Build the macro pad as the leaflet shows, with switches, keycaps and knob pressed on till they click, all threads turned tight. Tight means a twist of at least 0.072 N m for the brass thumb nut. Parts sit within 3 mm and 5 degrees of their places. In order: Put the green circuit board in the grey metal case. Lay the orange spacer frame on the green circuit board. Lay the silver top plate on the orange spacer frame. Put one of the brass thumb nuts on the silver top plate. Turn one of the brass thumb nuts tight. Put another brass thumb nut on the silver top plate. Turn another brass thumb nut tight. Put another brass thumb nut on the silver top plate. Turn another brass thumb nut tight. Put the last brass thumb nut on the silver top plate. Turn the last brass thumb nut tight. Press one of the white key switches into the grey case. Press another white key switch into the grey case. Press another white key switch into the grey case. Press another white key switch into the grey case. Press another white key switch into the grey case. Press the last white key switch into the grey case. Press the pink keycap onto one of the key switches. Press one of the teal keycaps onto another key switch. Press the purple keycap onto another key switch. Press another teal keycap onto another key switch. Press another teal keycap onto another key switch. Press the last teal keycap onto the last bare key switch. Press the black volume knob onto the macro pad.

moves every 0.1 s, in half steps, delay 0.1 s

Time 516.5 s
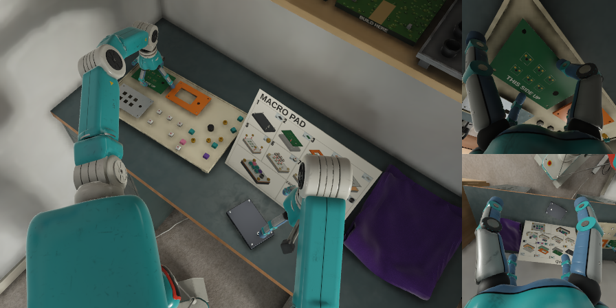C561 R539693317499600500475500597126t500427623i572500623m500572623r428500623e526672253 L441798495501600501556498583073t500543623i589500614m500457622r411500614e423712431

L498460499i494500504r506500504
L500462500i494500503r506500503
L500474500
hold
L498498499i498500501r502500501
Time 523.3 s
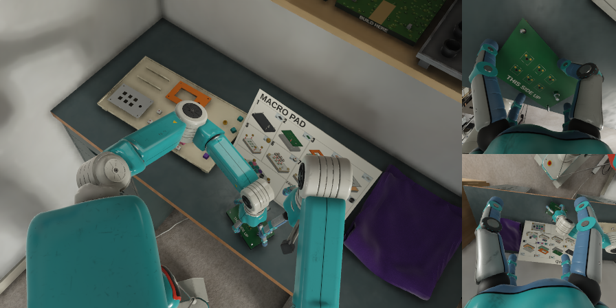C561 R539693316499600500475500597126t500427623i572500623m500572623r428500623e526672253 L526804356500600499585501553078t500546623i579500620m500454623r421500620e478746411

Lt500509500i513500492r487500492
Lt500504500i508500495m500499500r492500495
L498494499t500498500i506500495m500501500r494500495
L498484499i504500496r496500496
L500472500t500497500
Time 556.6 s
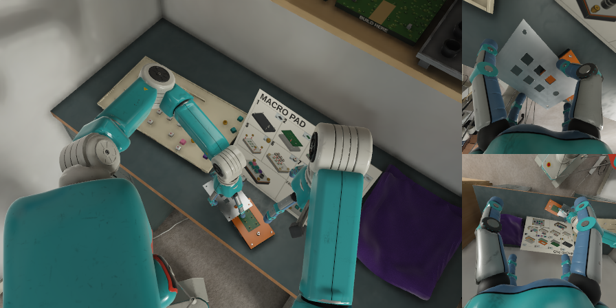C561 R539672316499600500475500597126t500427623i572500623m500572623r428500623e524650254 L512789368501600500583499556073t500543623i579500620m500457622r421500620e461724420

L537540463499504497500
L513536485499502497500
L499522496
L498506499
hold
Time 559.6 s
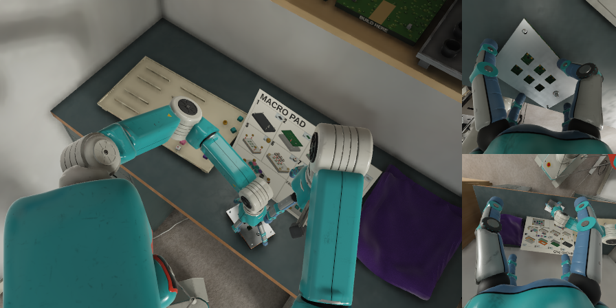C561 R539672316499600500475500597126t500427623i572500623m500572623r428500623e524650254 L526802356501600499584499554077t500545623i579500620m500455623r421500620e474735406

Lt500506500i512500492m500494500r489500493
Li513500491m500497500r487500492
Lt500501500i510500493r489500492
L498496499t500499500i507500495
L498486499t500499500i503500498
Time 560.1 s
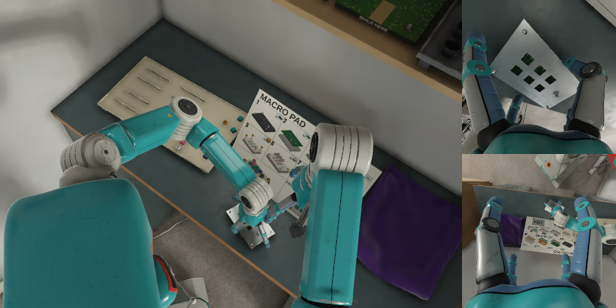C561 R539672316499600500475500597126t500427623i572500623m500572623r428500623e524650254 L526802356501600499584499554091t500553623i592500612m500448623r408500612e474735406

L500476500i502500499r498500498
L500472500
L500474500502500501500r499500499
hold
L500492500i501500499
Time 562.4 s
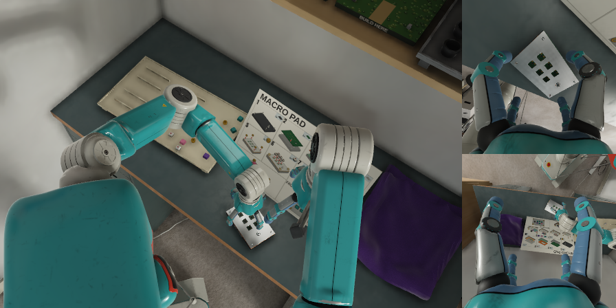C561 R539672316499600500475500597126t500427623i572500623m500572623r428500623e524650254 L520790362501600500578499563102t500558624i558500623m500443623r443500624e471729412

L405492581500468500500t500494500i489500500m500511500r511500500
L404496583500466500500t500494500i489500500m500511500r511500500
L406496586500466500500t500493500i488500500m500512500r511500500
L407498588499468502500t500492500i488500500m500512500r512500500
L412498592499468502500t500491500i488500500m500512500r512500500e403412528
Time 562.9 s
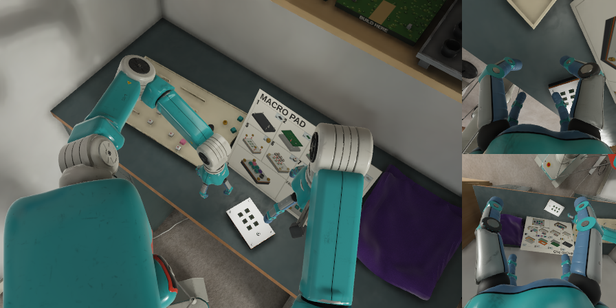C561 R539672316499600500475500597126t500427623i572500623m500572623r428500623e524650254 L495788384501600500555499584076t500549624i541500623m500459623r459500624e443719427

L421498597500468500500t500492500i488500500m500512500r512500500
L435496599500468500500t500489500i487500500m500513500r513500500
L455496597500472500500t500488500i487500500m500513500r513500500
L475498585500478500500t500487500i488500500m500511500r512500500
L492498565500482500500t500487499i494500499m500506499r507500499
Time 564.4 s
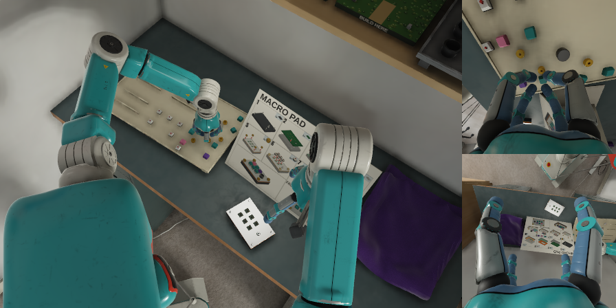C561 R539672316499600500475500597126t500427623i572500623m500572623r428500623e524650254 L492791428500600500504500600019t500518622i514500622m500486622r486500622e428702431

Lt500496499i494500498m500506498r506500498
Lt500500501i502500501m500498501r498500501
hold
hold
L499510502
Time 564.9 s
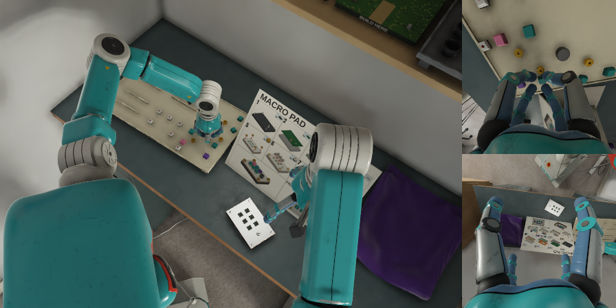C561 R539672316499600500475500597126t500427623i572500623m500572623r428500623e524650254 L493791428500600500504500600019t500517623i515500623m500485623r485500623e428704431

L499524502
L499532502
L501534503
L499530502
L498522499
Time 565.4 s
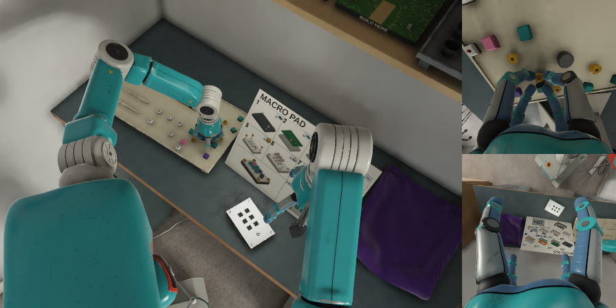C561 R539672316499600500475500597126t500427623i572500623m500572623r428500623e524650254 L493799428500600500504500600021t500517623i517500623m500483623r483500623e430709431

L498510499
hold
hold
Lt500495500i495500500m500505500r505500500
hold
Lt500494500i495500500m500505500r505500500
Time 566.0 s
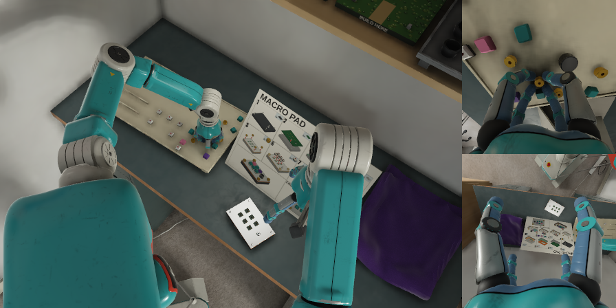C561 R539672316499600500475500597126t500427623i572500623m500572623r428500623e524650254 L493801428500600500504500600015t500514623i514500623m500486623r486500623e430711430

Lt500494500i495500500m500505500r505500500
Lt500499499i498500499m500501499r502500499
Lt500496497i493500496m500507496r507500496
Lt500492495i488500493m500512493r512500493
Lt500490494i486500492m500514492r514500492
L500492500t500491495m500513493r513500493
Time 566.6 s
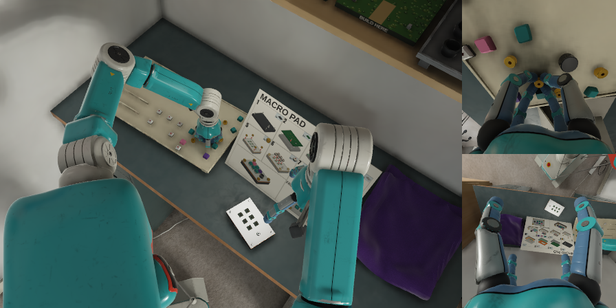C561 R539672316499600500475500597126t500427623i572500623m500572623r428500623e524650254 L493801428500600500504500600010t500512623i512500623m500488623r488500623e430711430

L500482500i487500493
L500476500
L500474500
L500478500
hold
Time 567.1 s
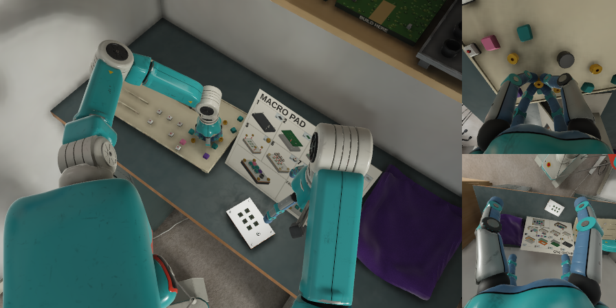C561 R539672316499600500475500597126t500427623i572500623m500572623r428500623e524650254 L493797428500600500504500600009t500511623i512500623m500488622r488500623e430708431

L498496499
hold
hold
L490484497498498499500
L480472496498494499500
L459472491500492500500
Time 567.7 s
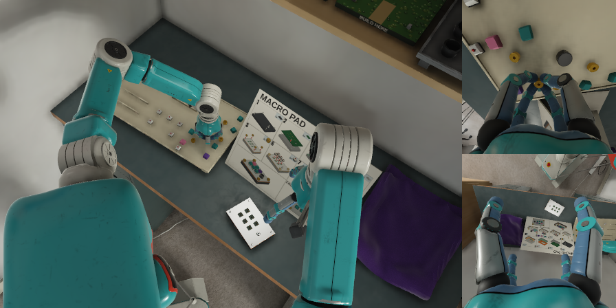C561 R539672316499600500475500597126t500427623i572500623m500572623r428500623e524650254 L493795428500600500504500600009t500511623i512500623m500488622r488500623e429706431

L438482484500490500500
L436490484500490500500
L450494480500490500500
L468496454500490500500
L486498426500486500500
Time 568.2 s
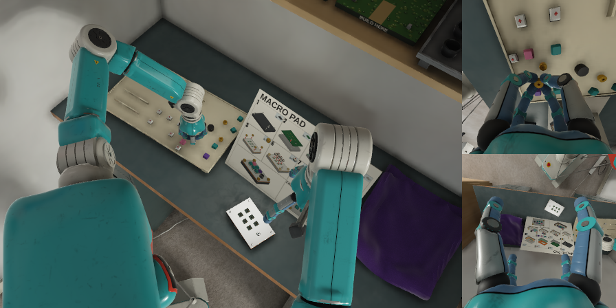C561 R539672316499600500475500597126t500427623i572500623m500572623r428500623e524650254 L479791424500600500495500600009t500511623i512500623m500488622r488500623e421695431

L510498402500484500500
L534498393500482500500e535562501
L543498403500482500500e547568498
L542498419500484500500
L544498426500486500500
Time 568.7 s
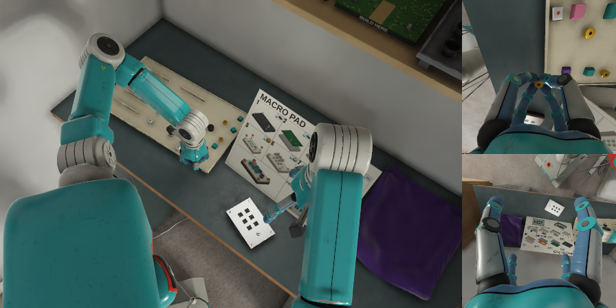C561 R539672316499600500475500597126t500427623i572500623m500572623r428500623e524650254 L483791401500600500480500598009t500511623i512500623m500488622r488500623e426705431

L547498425500486500500
L563498415501484498500
L577498409501482498500
L585498422500482500500
L583496442500482500500
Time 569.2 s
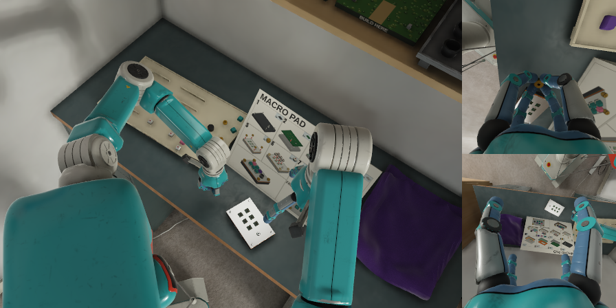C561 R539672316499600500475500597126t500427623i572500623m500572623r428500623e524650254 L499791379500600500466500594009t500511623i512500623m500488622r488500623e444725425

L570496472500486500500
L556498495500490500500
L557504512499490497500e534500486
L560510517499490497500
L546516514
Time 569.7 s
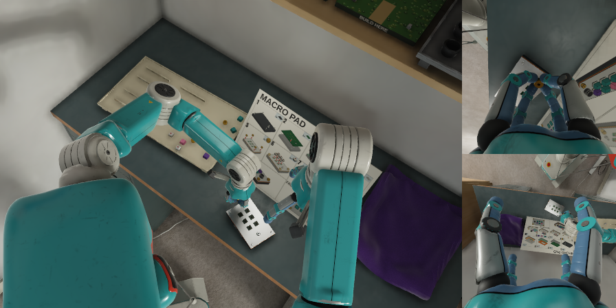C561 R539672316499600500475500597126t500427623i572500623m500572623r428500623e524650254 L518792372500600500455500589009t500511623i512500623m500488622r488500623e461732416

L527522508500498500500
L511514504
hold
hold
L497498501
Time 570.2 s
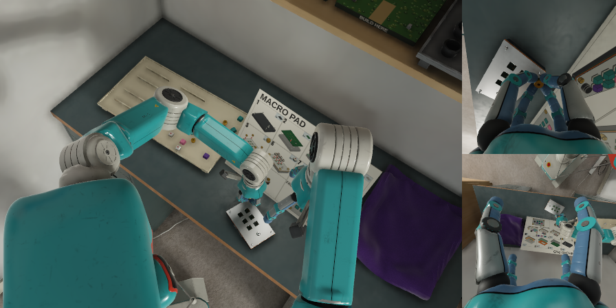C561 R539672316499600500475500597126t500427623i572500623m500572623r428500623e524650254 L525796374500600500452500588009t500511623i512500623m500488622r488500623e465733413

hold
hold
hold
L498504499
L499512502
L499516502501500498500
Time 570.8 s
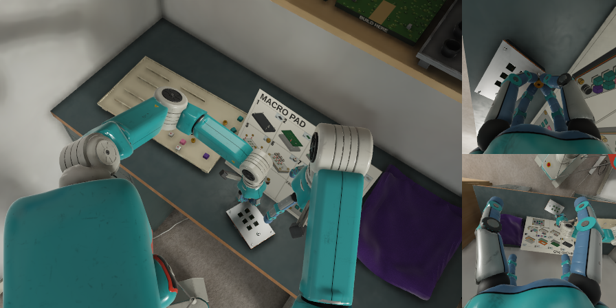C561 R539672316499600500475500597126t500427623i572500623m500572623r428500623e524650254 L525797375500600500452500588009t500511623i512500623m500488622r488500623e464734413

L500514500
L498512499
L498510499
L498506499
hold
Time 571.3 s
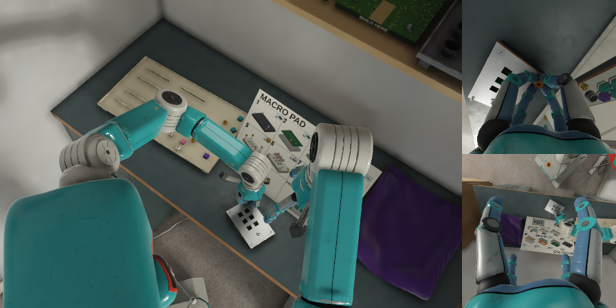C561 R539672316499600500475500597126t500427623i572500623m500572623r428500623e524650254 L526801375501600500452500588009t500511623i512500623m500488622r488500623e464735413

hold
hold
L498496499500548500500i486499493m500514493r515499492
L498496499499598502500i486499492r515499491
L498496499499620502500i486499492m500514492r515499491
L498498499497622501500i486499492r515499491
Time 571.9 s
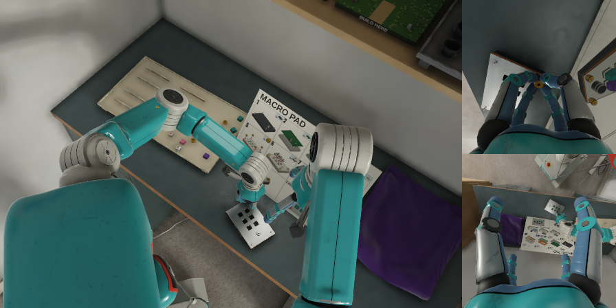C561 R539672316499600500475500597126t500427623i572500623m500572623r428500623e524650254 L526801375500600500496500600009t500511623i512500623m500488623r488500623e466732414

L498498499497622501500i486499492r515499492
L498498499500622500500
L498496499500620500500
L498496499500620500500
L498496499500622500500
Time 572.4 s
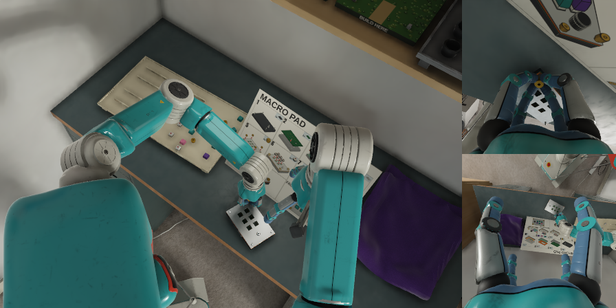C561 R539672316499600500475500597126t500427623i572500623m500572623r428500623e524650254 L526801375500600499588501547009t500512623i512500623m500489622r488500623e469726415

L498496499499624502500
L498496499499620502500
L498496499499620502500
L498496499498622499500
L498496499498624499500
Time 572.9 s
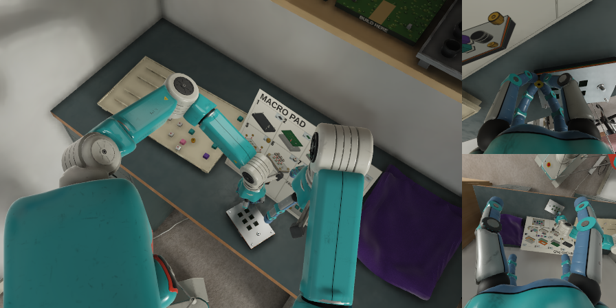C561 R539672316499600500475500597126t500427623i572500623m500572623r428500623e524650254 L526801375499600500581501441009t500512623i512500623m500489622r489500623e472720416

L498496499499622502500
L498496499499622502500e515476499
L498496499500620500500
L498496499500620500500
L498496499499622502500
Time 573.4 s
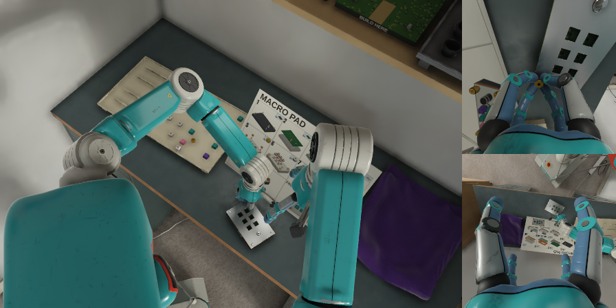C561 R539672316499600500475500597126t500427623i572500623m500572623r428500623e524650254 L526801375500600501492501400009t500512623i512500623m500489622r489500623e475716415

L498496499499622502500
L498496499500620500500
L498496499500622500500
L498496499499622502500
L498496499499622502500t500493497i489499494m500510495r511499494
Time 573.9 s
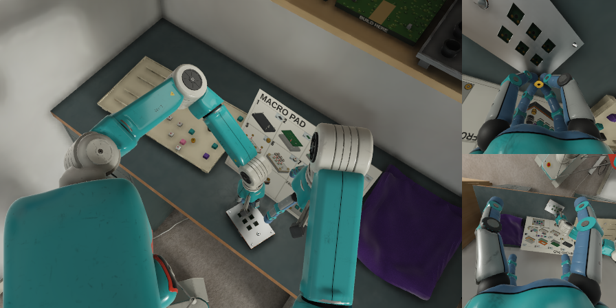C561 R539672316499600500475500597126t500427623i572500623m500572623r428500623e524650254 L526801375501600501403501474010t500511623i512500623m500489622r489500623e478711415

L498496499499622502500t500498499i496500498m500504498r504500498
L498496499500606500500t500501500i501500500m500499500r499500500
L498496499500522500500t500502500i502500500m500498500r498500500
L498496499500432500500t500503500i503500500m500497500r497500500
L498496499500388500500t500503500i503500500
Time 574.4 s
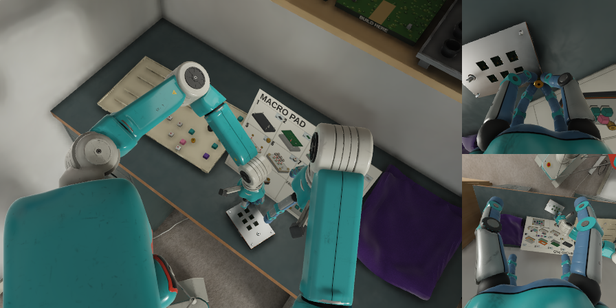C561 R539672316499600500475500597126t500427623i572500623m500572623r428500623e524650254 L525801375501600500410501544013t500513623i513500623m500487623r487500623e479709415

L498498499501380498500e496510501
L500498500501378498500m500499500r498500500
L500498500501378498500t500501500i501500500m500499500
L498496499500378500500t500501500m500499500
L498496499500378500500i501500500m500499500r499500500
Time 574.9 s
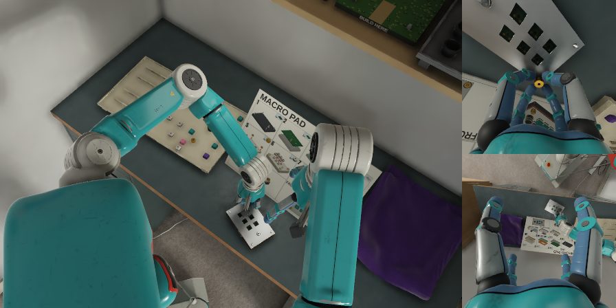C561 R539672316499600500475500597126t500427623i572500623m500572623r428500623e524650254 L526801375500600501419501441018t500516623i516500623m500484623r484500623e477712415

L498498499501378498500m500499500
L498498499503378499500
L500496500503378499500
L499496502501380498500
L498498499501380498500
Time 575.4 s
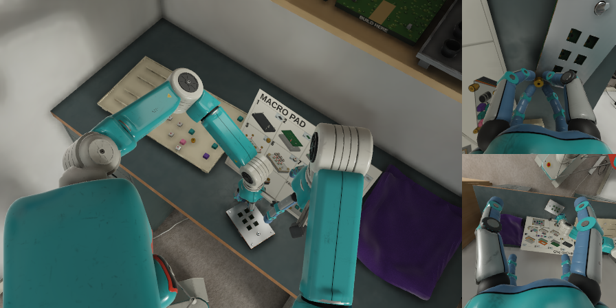C561 R539672316499600500475500597126t500427623i572500623m500572623r428500623e524650254 L526801375499600501529501404020t500517623i517500623m500483623r483500623e473718416

L498498499500378500500
L498498499501378498500e492514499
L498496499501378498500
L499496497501380498500
L499498497501380498500
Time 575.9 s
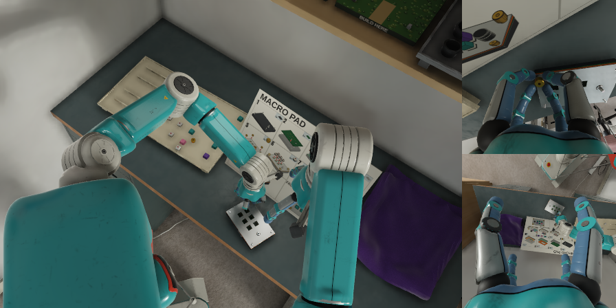C561 R539672316499600500475500597126t500427623i572500623m500572623r428500623e524650254 L525801375499600500597501474020t500517623i517500623m500483623r483500623e471721416

L498498499500378500500
L499496502500378500500
L500496500503378499500
L498498499503378499500
L498498499501380498500
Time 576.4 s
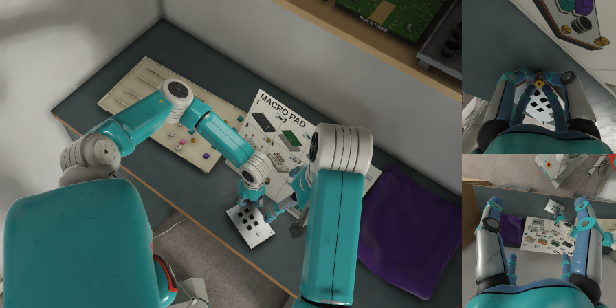C561 R539672316499600500475500597126t500427623i572500623m500572623r428500623e524650254 L526801375500600499565501576020t500517623i517500623m500483623r483500623e468728415

L498496499501378498500
L498496499500378500500e490522493
L499498497500388500500
L500498500501428498500
hold
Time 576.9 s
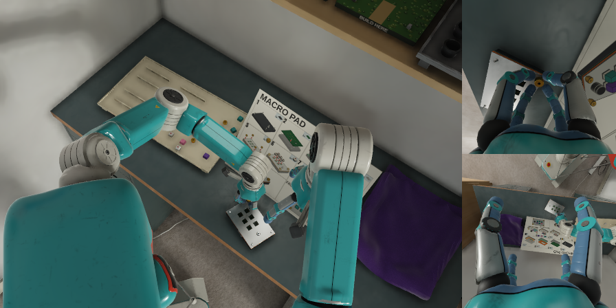C561 R539672316499600500475500597126t500427623i572500623m500572623r428500623e524650254 L526801375500600499463501593020t500517623i517500623m500483623r483500623e464734413

L500496500500496500500
L498498499
Lt500496500i496500500m500504500r504500500
L498496499t500495500i495500500r505500500
L500494500t500495500i495500500m500505500
